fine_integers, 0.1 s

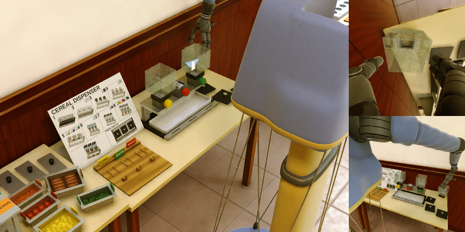R 893 -635 181, 8 25 -97, -94 34 1, 123, tips 0 -72 176, 15 73 178, -15 73 178. Base. Camera -559 1402 1522, 50 -62 -60, -78 -63 1
89296,-63459,18060,-16817,23898,2315,12278,0,-7226,17638,1517,7303,17833,-1517,7301,17826,0,0,0

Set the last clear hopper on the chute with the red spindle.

89458,-63654,15405,-16818,23899,2281,11750,0,-7009,17637,1517,6903,17833,-1517,6901,17826,0,-2,-3
